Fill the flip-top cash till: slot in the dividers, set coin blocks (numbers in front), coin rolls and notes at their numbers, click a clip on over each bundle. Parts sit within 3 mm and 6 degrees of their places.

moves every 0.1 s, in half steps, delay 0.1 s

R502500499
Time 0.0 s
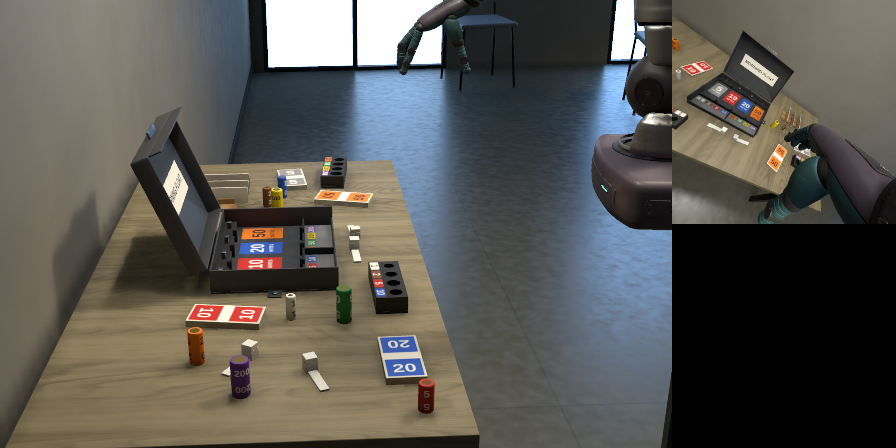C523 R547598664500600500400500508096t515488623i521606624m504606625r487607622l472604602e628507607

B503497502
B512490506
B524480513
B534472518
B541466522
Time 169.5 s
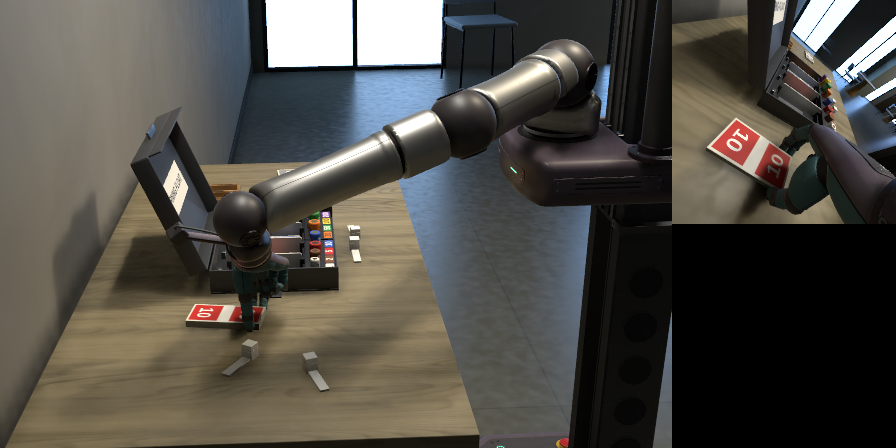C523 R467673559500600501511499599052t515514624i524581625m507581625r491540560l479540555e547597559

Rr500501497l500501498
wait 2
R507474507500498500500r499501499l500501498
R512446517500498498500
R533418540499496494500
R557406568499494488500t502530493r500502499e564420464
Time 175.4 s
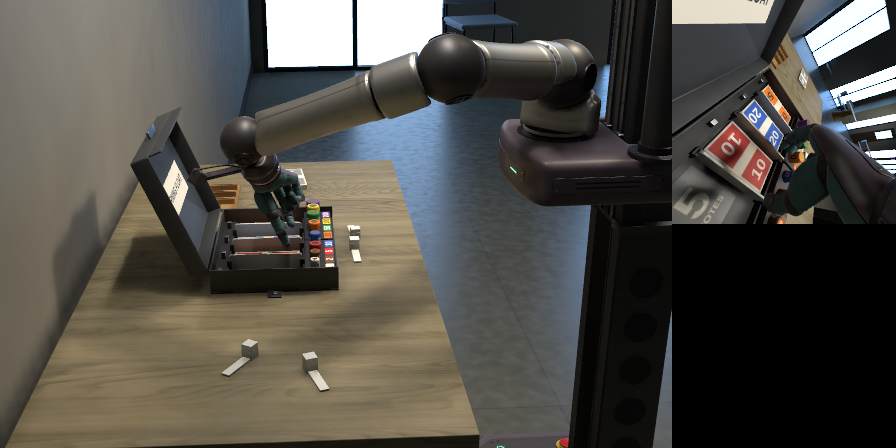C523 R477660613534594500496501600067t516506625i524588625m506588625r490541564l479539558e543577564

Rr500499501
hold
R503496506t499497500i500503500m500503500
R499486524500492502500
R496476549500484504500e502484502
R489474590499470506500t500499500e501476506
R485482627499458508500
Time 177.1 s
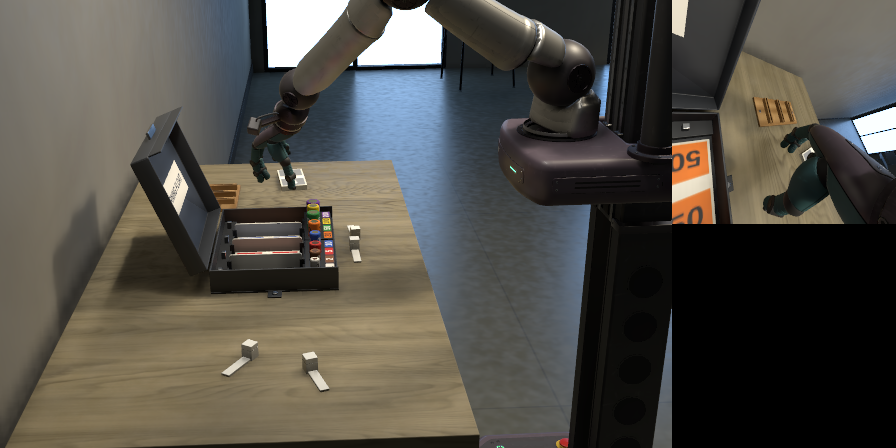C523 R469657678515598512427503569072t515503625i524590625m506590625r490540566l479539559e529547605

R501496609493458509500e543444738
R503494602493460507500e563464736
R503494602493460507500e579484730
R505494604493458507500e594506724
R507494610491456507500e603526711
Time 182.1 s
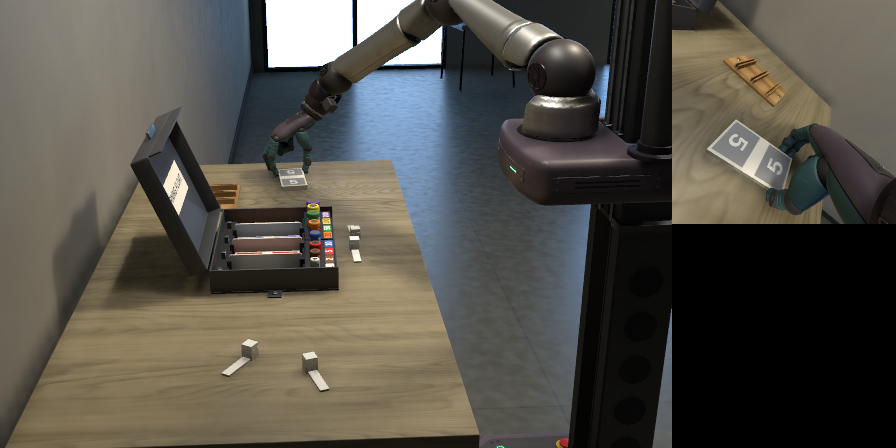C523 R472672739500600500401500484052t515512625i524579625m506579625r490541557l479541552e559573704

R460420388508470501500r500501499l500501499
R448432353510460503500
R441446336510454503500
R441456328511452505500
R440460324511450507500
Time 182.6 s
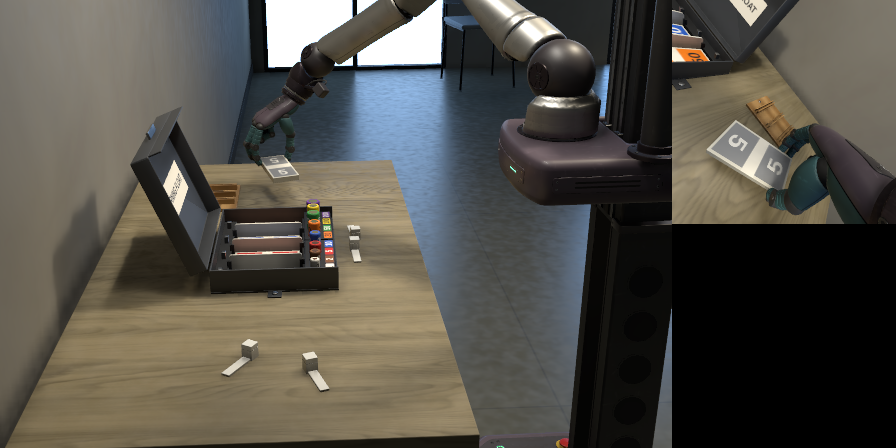C523 R463658715498600506407500462052t515512625i524579625m506579625r490542556l478542551e557559697

R446462321511450507500
R449464319511450509500
R459466318511448509500
R469470314509448511500
R481474313509446511500
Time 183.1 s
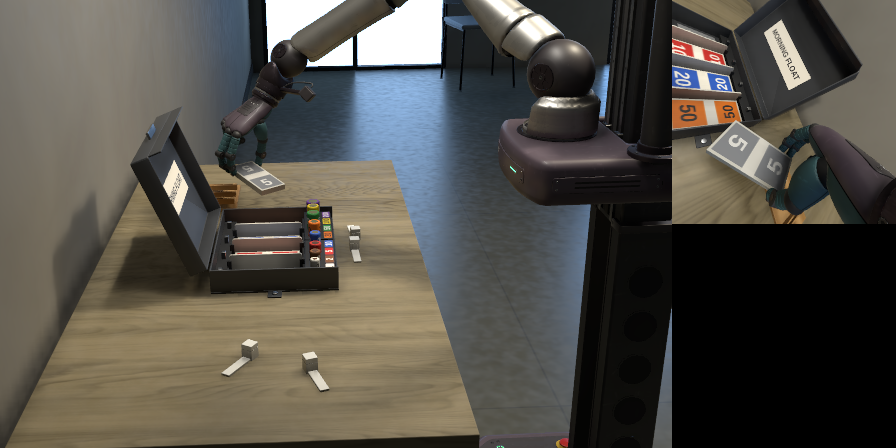C523 R452651680489599512426500432052t515512625i524579625m506579625r490542556l478542551e549552688

R493478313507446511500
R505484312507446511500
R515486313506446513500t501529494m500486496r500501500
R527490313506446513500
R538494316504446514500
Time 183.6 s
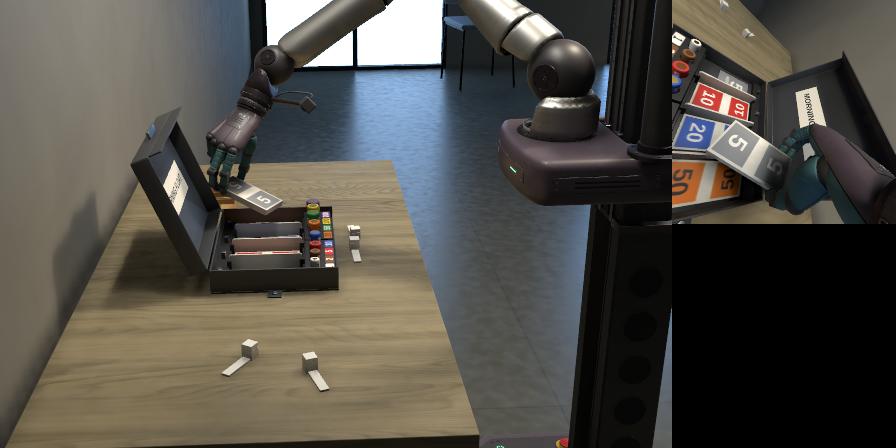C523 R450647642477597511457500410052t515512625i524579625m506579625r490543556l478542551e544548679

R542496317504446514500
R544498321502446514500
R544502333502450514500
R540508352499454512500
R531518389499466508500
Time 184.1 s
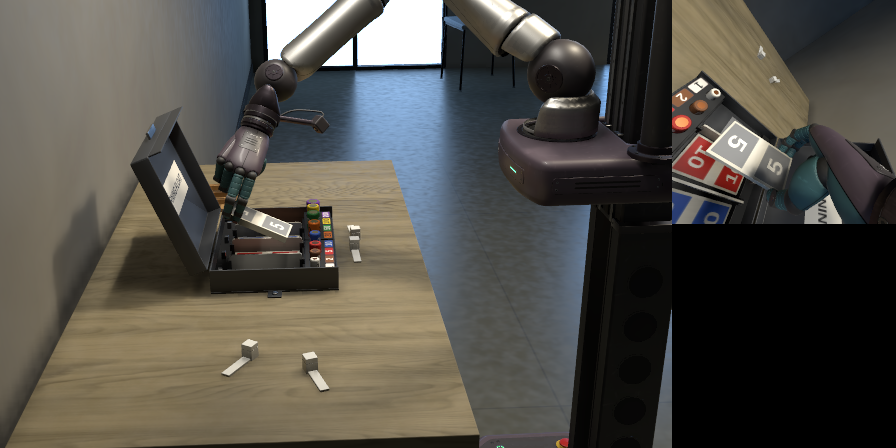C523 R457647606465594503492500400052t515512625i524579625m506579625r490543556l478542551e538548672

R521522427499478506500
R511518462
hold
R503502496500498500500
hold
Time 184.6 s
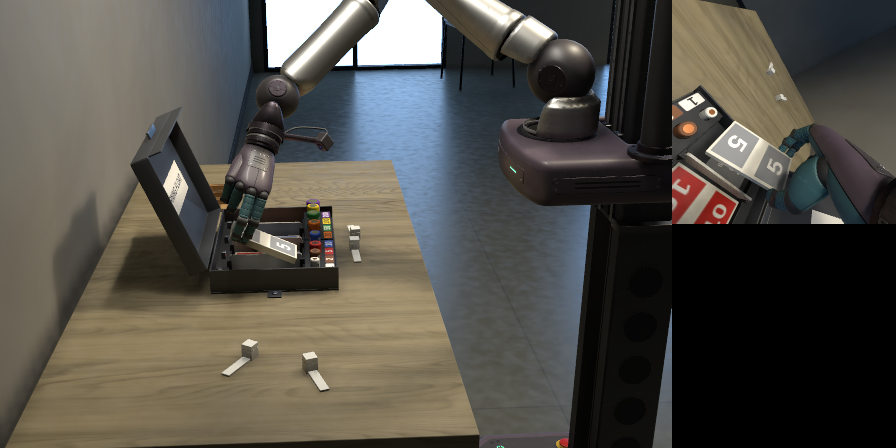C523 R460651593462592498505500400052t515512624i524579625m506579625r490543556l478542551e533552668

hold
hold
hold
R502498502
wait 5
R502498502
hold
hold
R504504503500502500500t503529494
R508510503500502502500
R508522503
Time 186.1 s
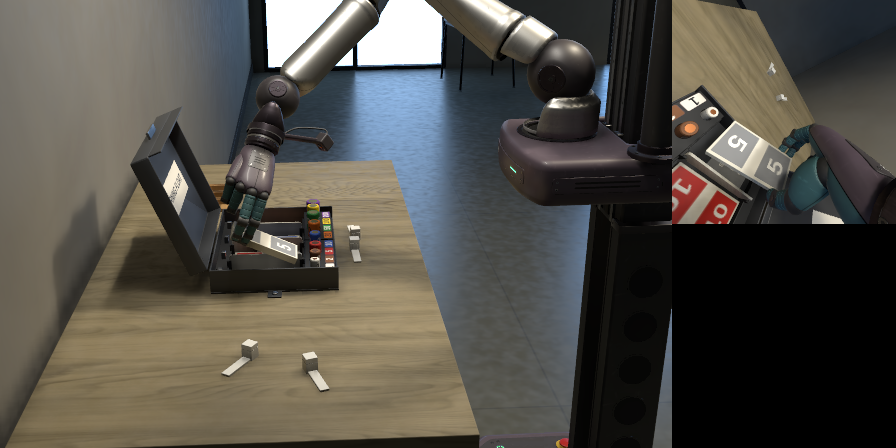C523 R461651594462592498505500400052t515512624i524579625m506579625r490543556l478542551e533552668

R506532501500502502500
R504540501
R502540500
R502534500
R502526500
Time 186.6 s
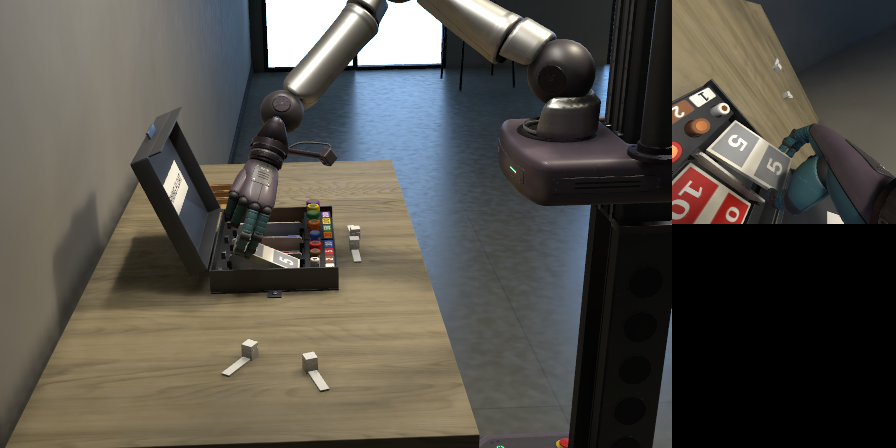C523 R461658594461592499504500400052t516512624i524579625m506579625r490543556l478542551e531556669

R502518500t501528495i499486498m500487497
R504510500
hold
Rt502527495m499487497
R502500502
Rt502526495i498487498
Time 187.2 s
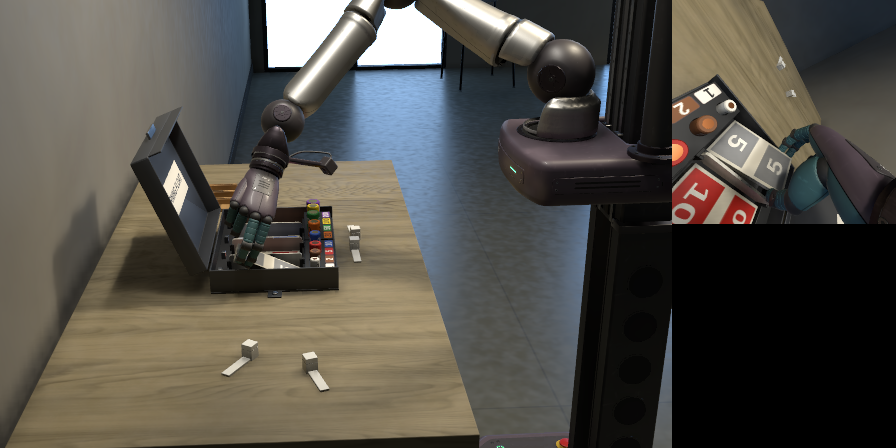C523 R462661594461592499504500400052t515512624i524579625m507579625r490543556l478542551e530559669

Rm499488497
hold
R502498500t500513499i500493500m500494499
Rt500500501i501500500m501500500
Rt500498500i501502500m501502500
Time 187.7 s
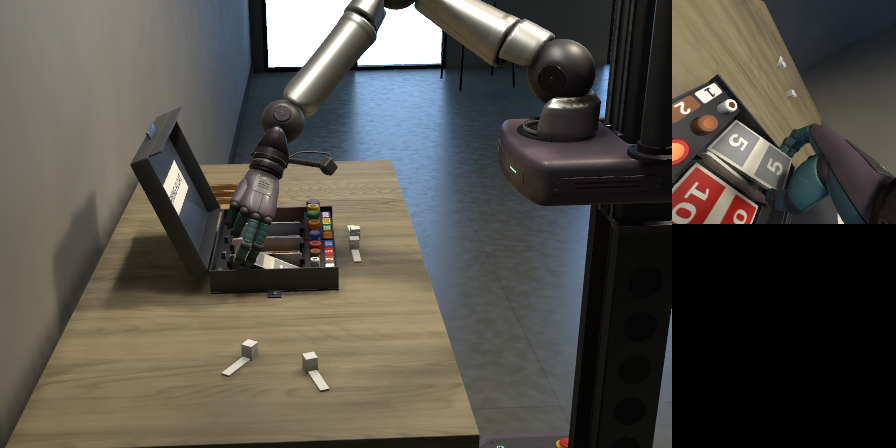C523 R461662594461592499504500400053t515511625i523579626m506579625r490543556l478542551e530559669

Rt500497500i500504500m500504500
Rt500494499i500509500m500508500r500499502l500499501
Rt500495499i500510500r500500504l501498505
Rt500498500i500511500m500504500r500499504l500499503
Rt500501500i500502500r500497504l501498505
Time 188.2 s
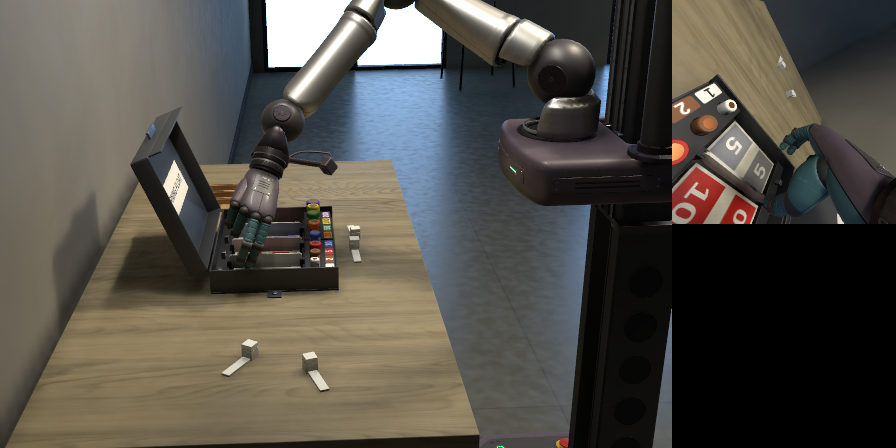C523 R462662594461592499504500400069t515504624i524588626m507587625r490543559l478541554e530559669

R502494502i500498500r500497504l500500503
R502488502
R502482500t500501500r500500502l500500502
R502482500r500500502
R502486500
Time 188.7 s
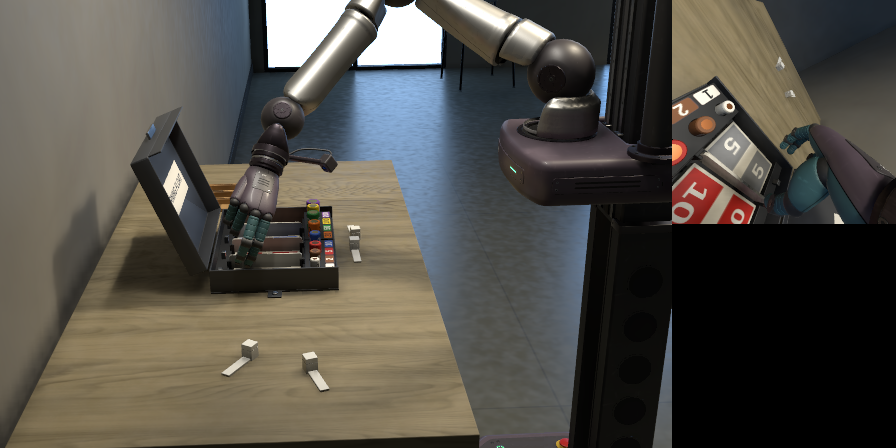C523 R462660594461592499504500400067t515506624i524587626m507587625r490540564l478540558e530558669

Rr500500502l500500501
Rr500501501
Rl500499501
Rl501499501
hold
R502496502500502500500t500501500
R502488502500516496500t500509500i500497500m500496500r500500499l500500499
R504480501499536490500t500502500i500498500m500498500r499500500l500500499
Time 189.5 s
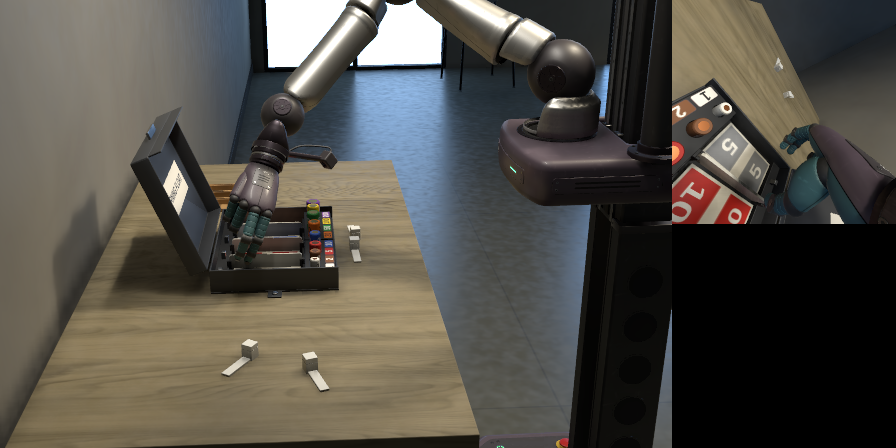C523 R462659594461592499503500400067t515506624i524587626m507587625r490540566l479539560e531557669

R506480499498562484500t500511500i500495500m500494500r500500499
R510486499495584478500t500497500i500499500m500501500r500500501
R510492501491600477500m500501500l500500501
R510494503487610475500i500502500
R513494506483612478500
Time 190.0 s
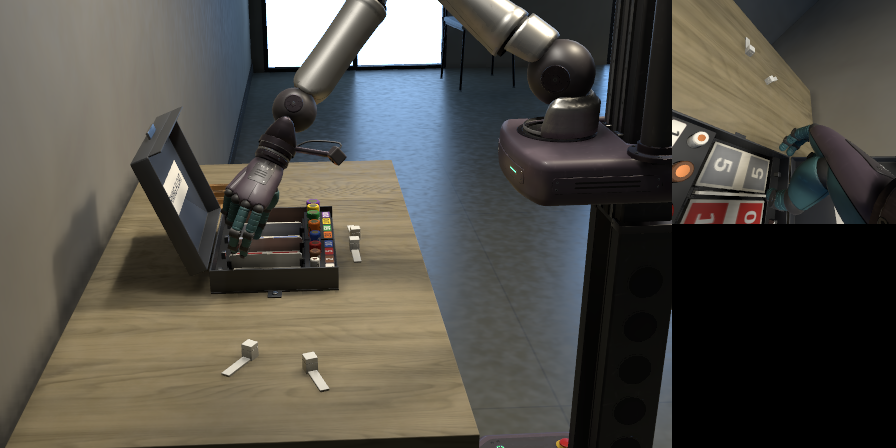C523 R463656594474596510462500407059t515511624i524584626m507585625r490540566l479539559e533543655

R515494506481614480500
R519496508478614485500
R521502507476612489500e534470353
R521526507479596493500e513498392
R519552508483576496500e488524433
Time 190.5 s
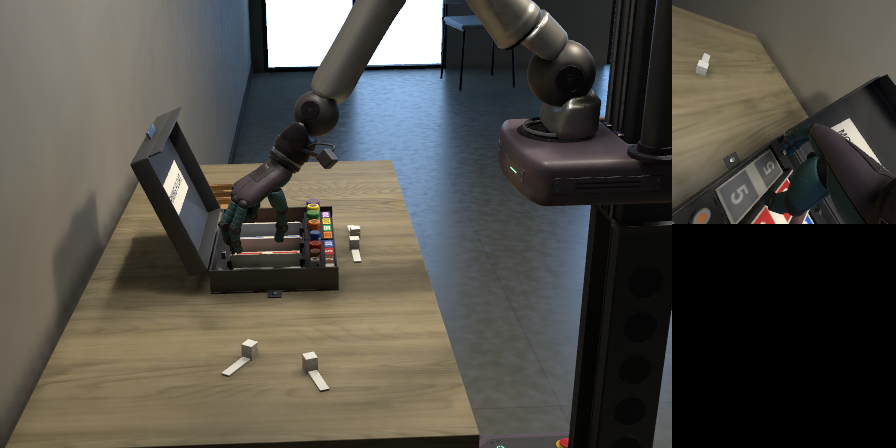C523 R467657595497600508408500461062t515508624i524585626m507585625r490540566l479539560e538532624

R515564506490548497500e468538470
R508560503e463540496
R506546501e468534506
R504534501e475526509
R502520502e485518506
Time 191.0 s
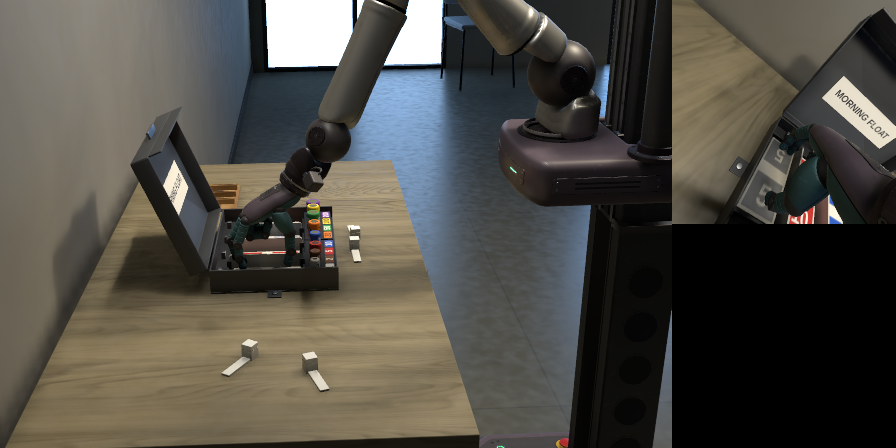C523 R469667595500600500400500495062t515508624i524585626m507585625r490540566l479539560e534537618

R502512502e490512503
R500504500
R500502496
R497502494
R497502492
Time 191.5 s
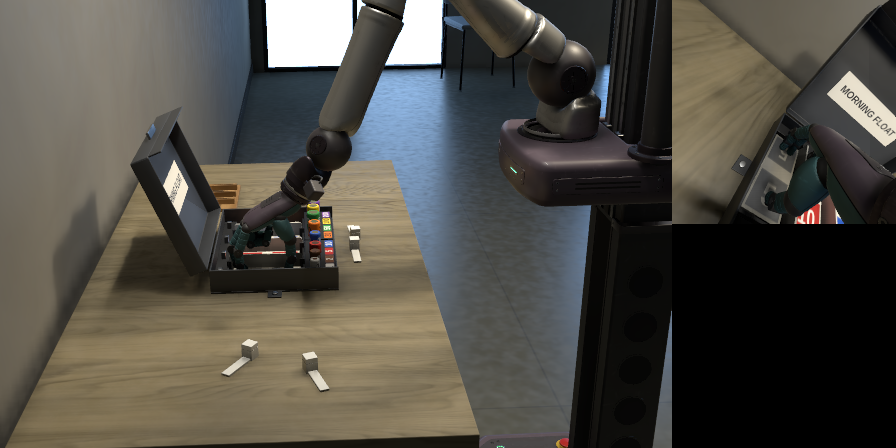C523 R469670595500600500400500495062t515508624i524585625m506585625r490540566l479539560e532539618

hold
hold
R502498500
R502490502m500501501
R502478502
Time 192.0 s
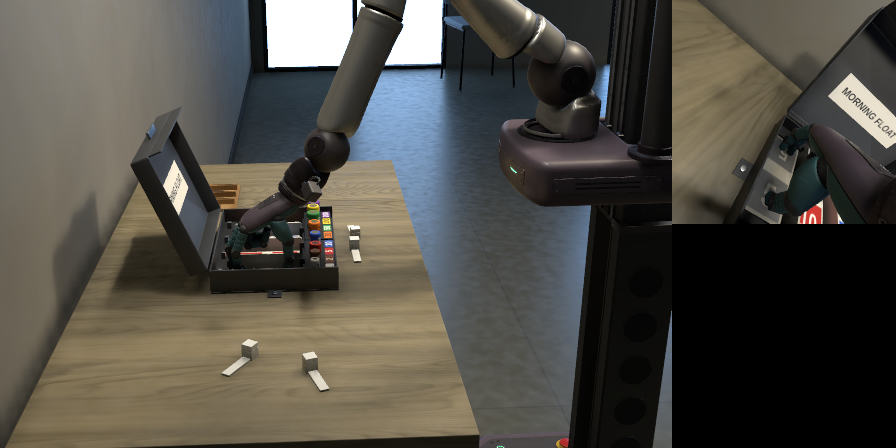C523 R469670594500600500400500495062t515508624i523585625m506585625r490540566l479539560e532539617

R502464502498500500500
R505454505488500499500
R505452509478500499500m500500499
R503462512480500498500
R503474510
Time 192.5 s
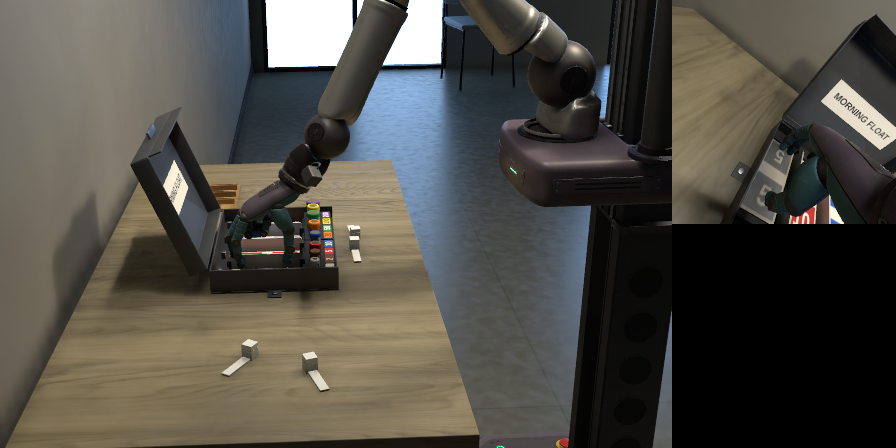C523 R469663594500600495400500495063t515508624i524585626m506586626r490540566l479539560e536535620

hold
hold
hold
hold
R502482500
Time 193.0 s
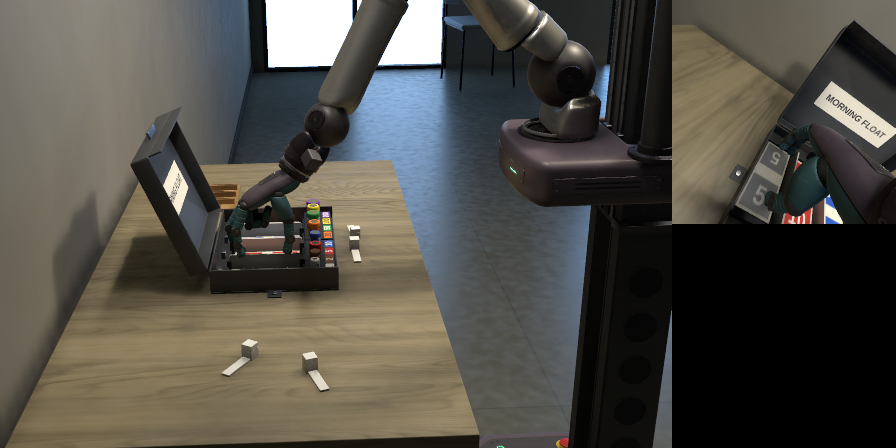C523 R469660595501599490400500495063t515508624i524585626m506586625r490540566l479539560e537533626

R502468500
R502468500
hold
hold
hold
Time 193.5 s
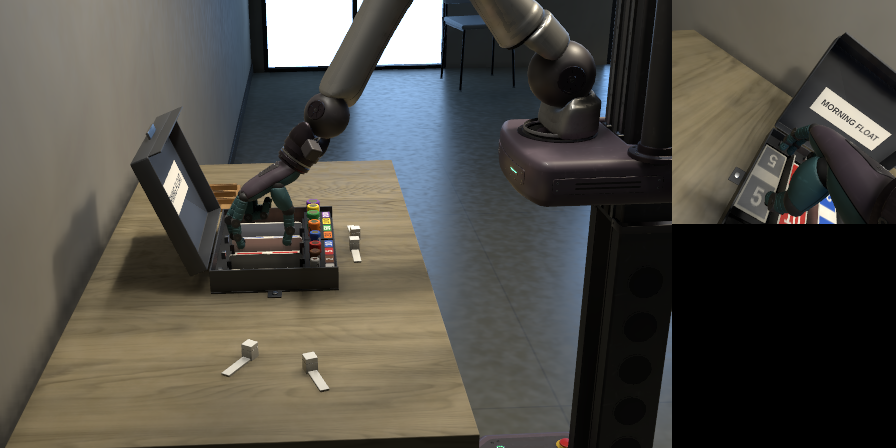C523 R469656594501599490400500495063t515508624i524585626m506586625r490540566l479539560e540531623

hold
Ri500501500m500499500
Rt500495501i498506501m499489498
Rt500488500i495513500m498467480
Rt500483499i494516499m499461461
Rt500485498i494514497m501473456
Ri496507498m501490470
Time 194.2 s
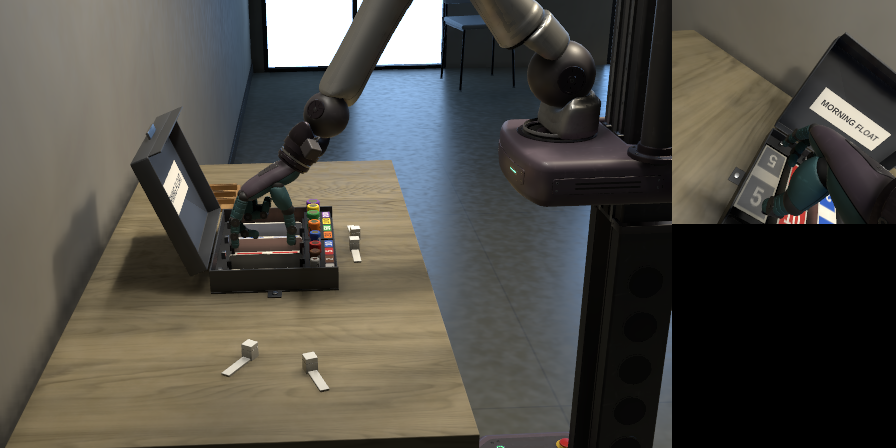C523 R469656594501599490400500495064t515497625i519598626m505554605r490540566l479539560e540530623

hold
Rm501499496
hold
Rm500500499
hold
R503494496t500517501i500489501
R508486481502498502500
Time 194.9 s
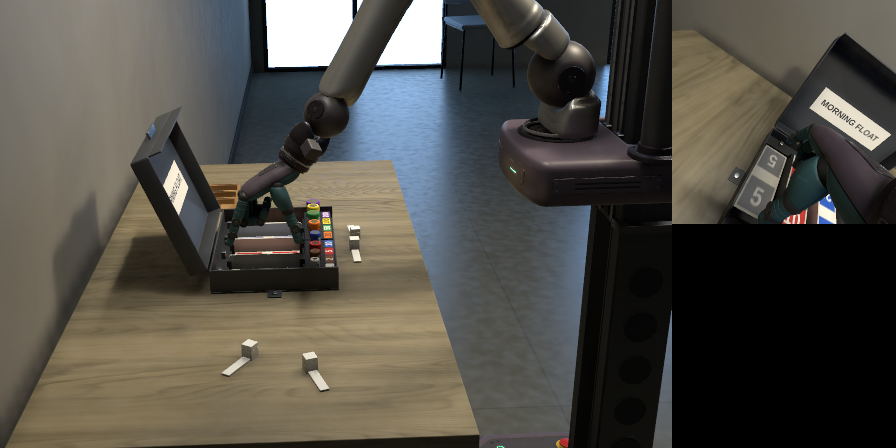C523 R469656594501599490400500495072t515488623i515605624m506544574r490540566l479539560e540530623

R515480458504494501500t500514501i500486501
R524482431508490501500t500512500i500487500
R531488408510488501500t500514500i500487500
R533492393512488501500t500513500i500488500
R534496387512486503500t500511500i500488500
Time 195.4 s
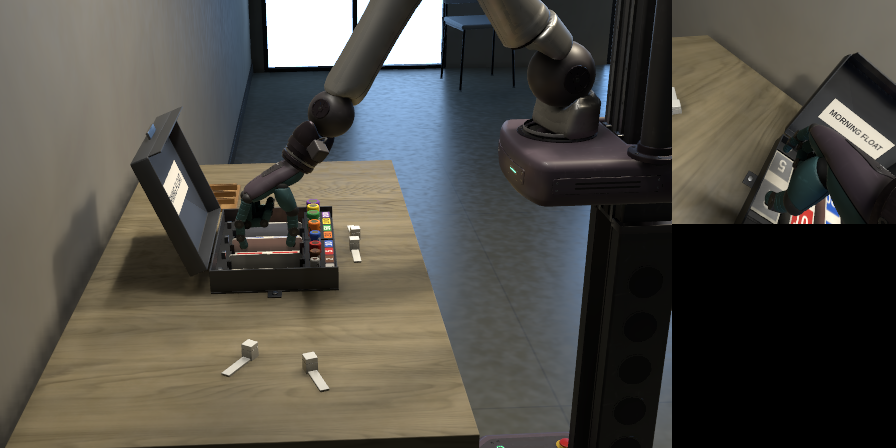C523 R472654585501600493400500491038t515511625i515584625m506544574r490540566l479539560e545528611

R536496385512486503500t500499500i500498500
R536498383512486503500t500497500i500499500
R537496379513484504500t500502500i500495500
R537496375513484504500t500504500i500495500
R539496374513484504500t500505500i500495500
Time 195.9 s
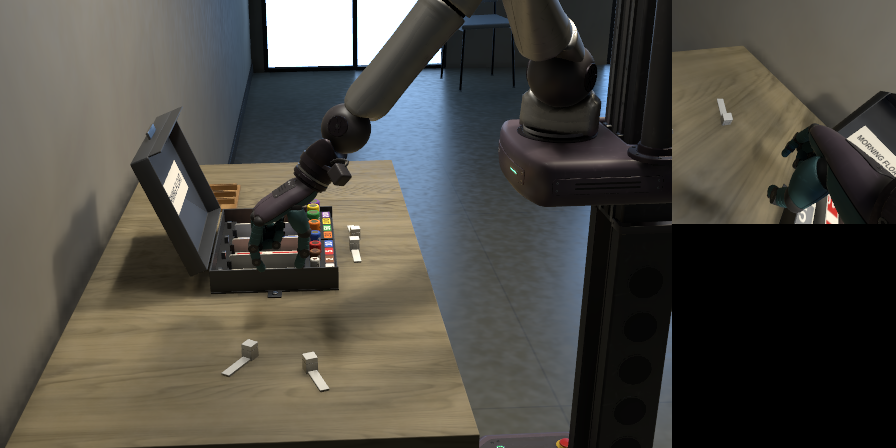C523 R479654562501600502402501482028t515517625i515575625m506544574r490540566l479539560e563536575

R539500376513484504500t500506499i500495499l500500499
R541502376513484504500t501516496i502484496m500500497r500500497l500500498
R539508378513484504500t500501500i500498500m501500500r500500499l501500500
R538518384513486504500i499504501m500500501r500500501
R534528399511488505500t499493502r500500501l500500501
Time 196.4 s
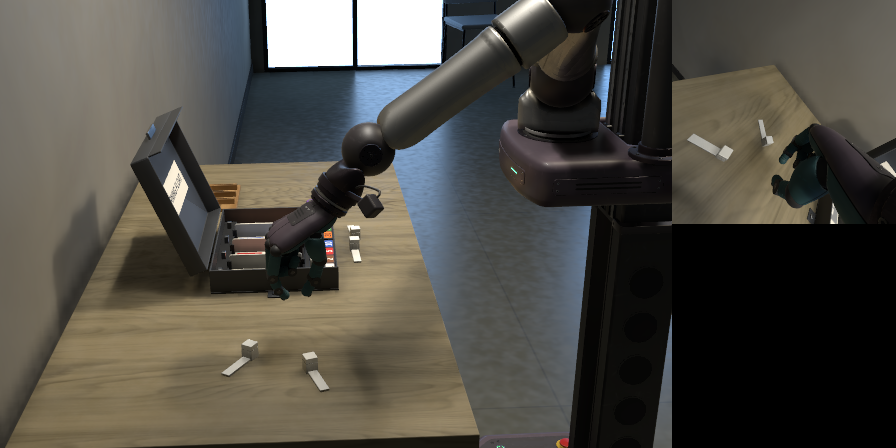C523 R486654537497599511404500471008t516530623i517562623m506543572r490540565l479539559e585553554

R527540422508490503500r500500501
R520544447504492503500e525566473
R511540472502496502500
R506532487
hold
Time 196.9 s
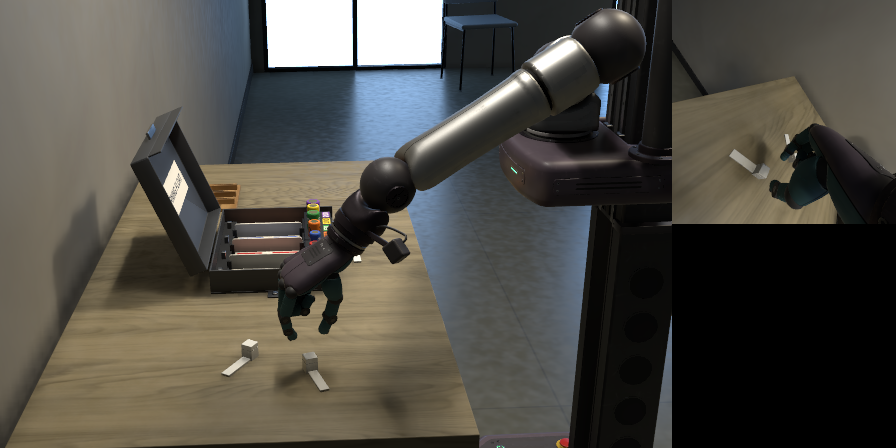C523 R491662522494598516406500465019t515523625i515570625m506543574r490540566l478539560e594568546

hold
R502502502
hold
hold
hold
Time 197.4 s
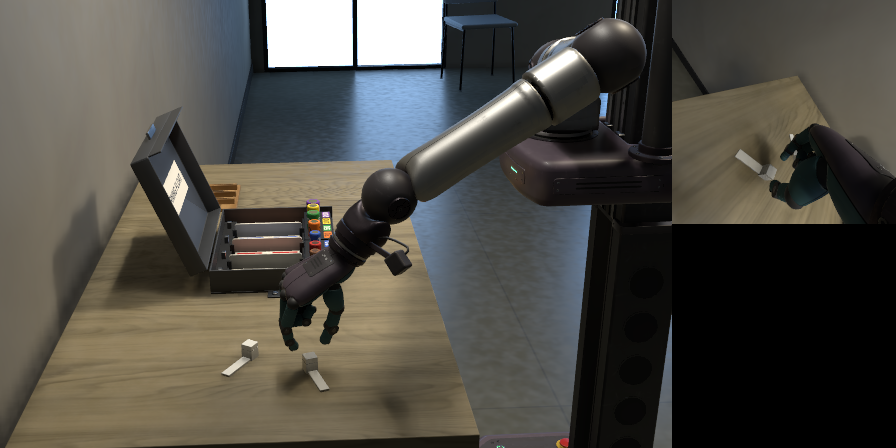C523 R491664521494598516407500464019t515523625i515570625m506543574r490540566l478539560e594570545

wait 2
R502512504
R502526504498502500500
R502536504
R500534504t500507500i500495500
R500524504
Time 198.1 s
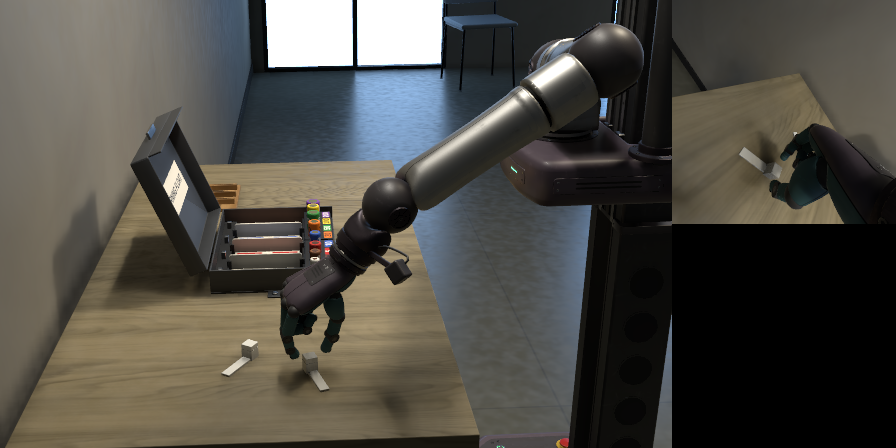C523 R491668521494599516406500465019t515523625i515570625m506543574r490540566l478539560e593571545

R502514502t500506500i500495500
Rt500505500i500495500
Rt500504500i500495500
Rt500505500i500495500
Rt500501500i500499500
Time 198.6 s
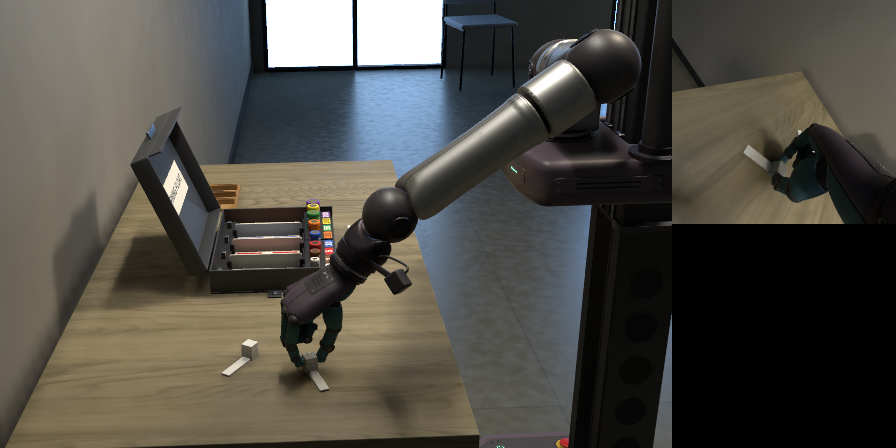C523 R491671521494599516406500465006t515532625i515562626m506543574r490540566l478539560e592573545

Rt501507498i501493498m500500499r500500499l501500499
Rt501514495i502487495m500500497r500500497l501500497
Rt502518494i503483494
Rm500500497r500500497l501500497
Ri503483494m500500497r500500497l501500497
Rm500500497r500500497
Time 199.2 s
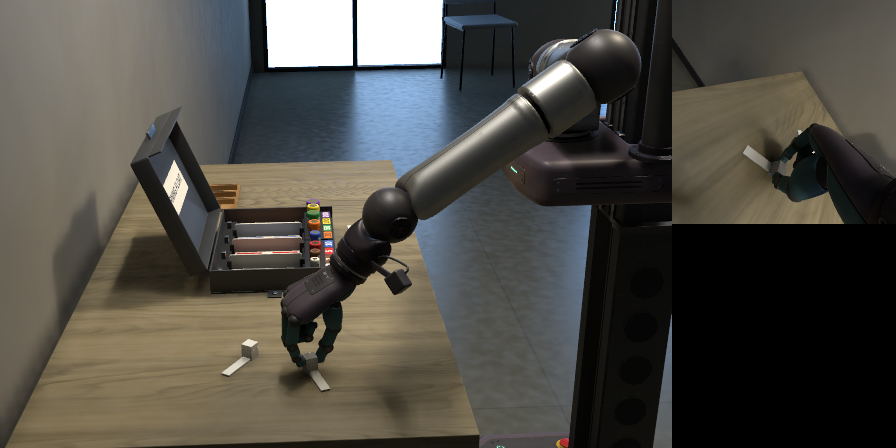C523 R491671521494599516406500465004t515533624i516561625m506544571r490540563l479539557e592573545

Rm500500497r500500497l500500498
Rt502518494m500500497r500500497l500500498
R500498504
Rm500500497r500501498l500501498
hold
Rm500500497r499501498
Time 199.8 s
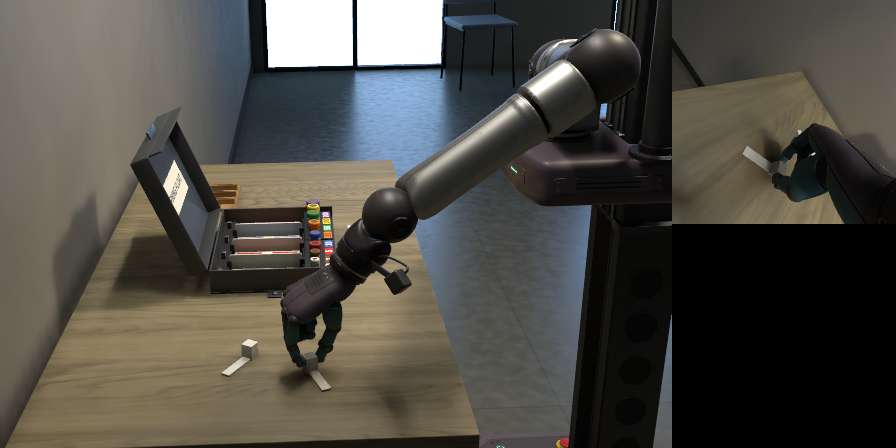C523 R491671521494599516406500465004t515533624i517561625m506544566r491540558l479540552e592573545

hold
Rm500501498r499501499l500501499
hold
R500482504
R499454508500498500500r500502499l500501500
R488428530500486500500
R468414564500470500500
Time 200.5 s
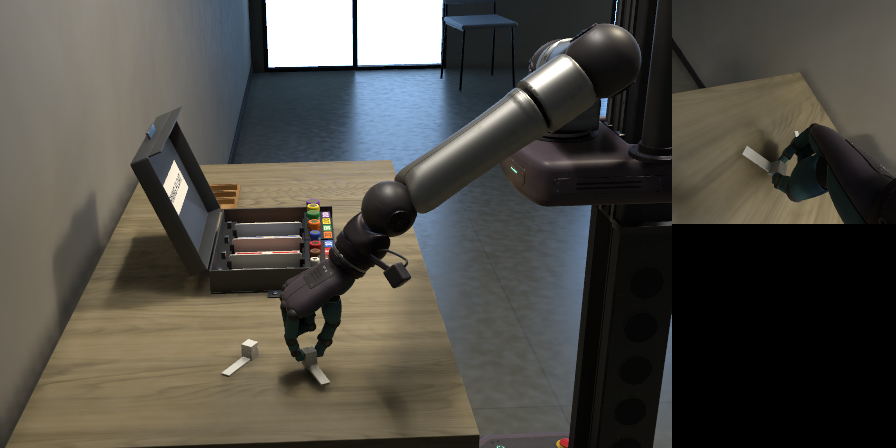C523 R491668522494599516407500464005t515533624i517561625m506545563r490542556l478541551e592571545

R455424590500458500500e361326618
R451446593500456500500
R456468584500458500500
R461482575500462502500
R463486573498462502500
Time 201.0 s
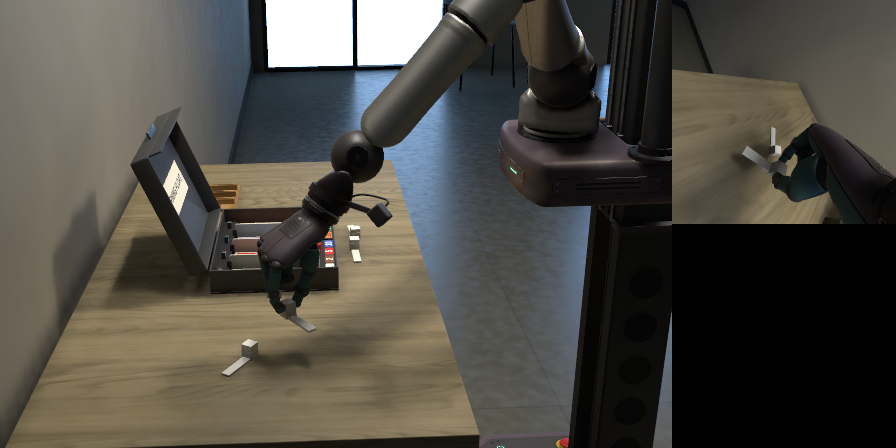C523 R482657538491599514419501442005t515533624i517561625m506545563r490543556l478542551e567542567

R459488576498460502500
R455488580498458500500
R452488583498458500500
R449492593496454500500
R438494614496444500500
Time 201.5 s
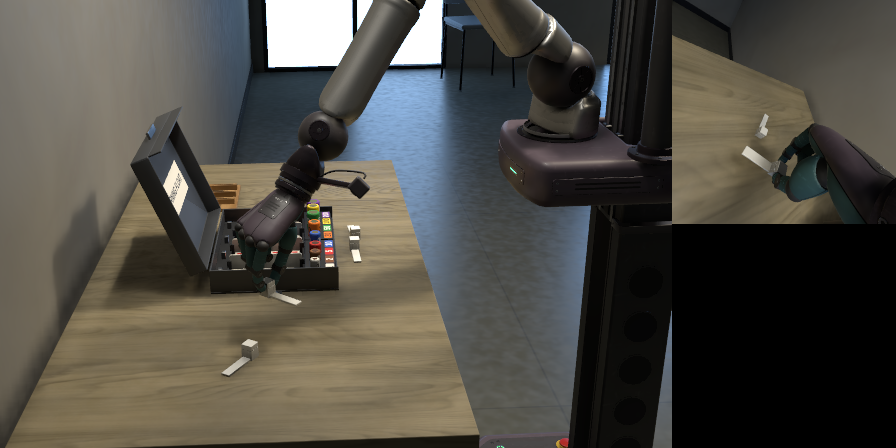C523 R473655553487598511438500421005t515533624i517561625m506545563r490543556l478542551e541535602

R426494638496434500500t503518494e432550684
R416494653498428500500e445562662
R415500658498426500500e452574633
R423514646498430498500e454586602
R437528627498442498500e459588574
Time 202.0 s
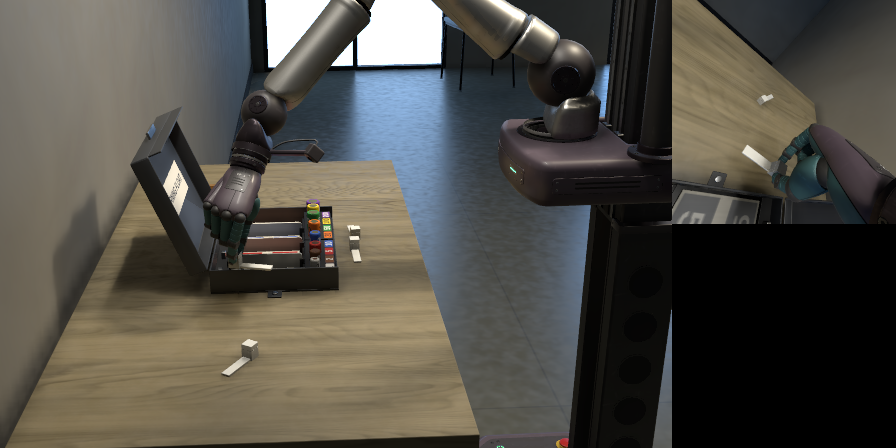C523 R457655580483599503480499402005t516533624i517561625m506545563r490543556l478542551e528544636

R458538588498460498500
R478538551500478500500
R493526521500490500500
R499514508
hold
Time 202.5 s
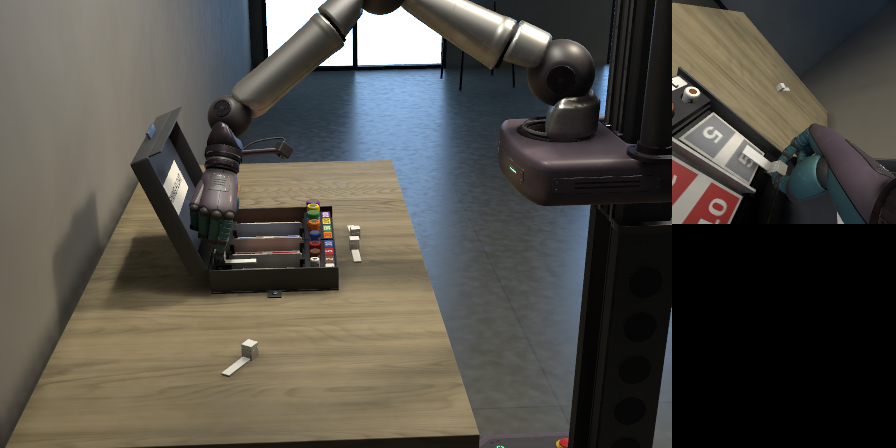C523 R450661594484599498503499400005t516533624i517561625m506545563r490543556l478542551e521558646

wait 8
R502498500
hold
hold
R502500498
R502502498500500502500
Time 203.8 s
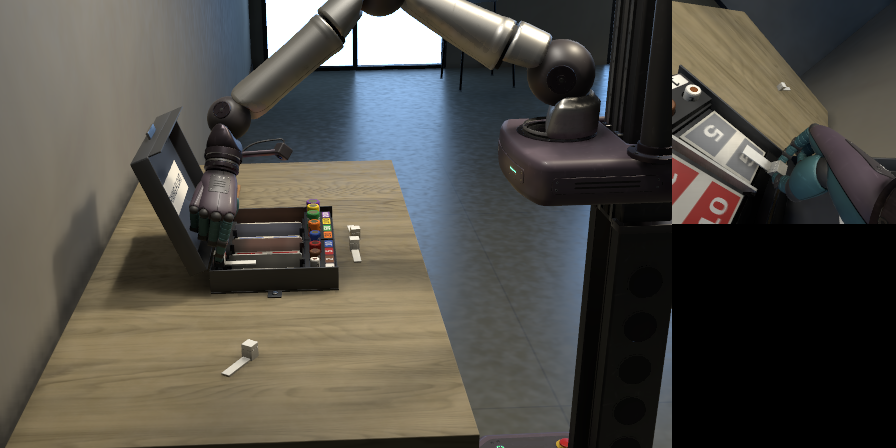C523 R450662594484599498503499400005t516533624i517561625m506545563r490543556l478542551e521558646

R502508498
R502510500
R502512500
R502512502
hold
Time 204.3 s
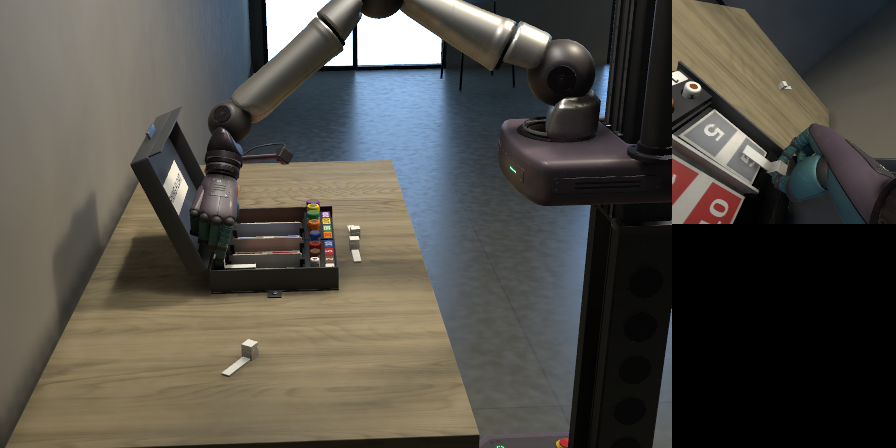C523 R450664593483599498503499400004t516534624i517561625m506545563r490543556l478542551e521559646

R502508502
hold
hold
R502490502
R502478502
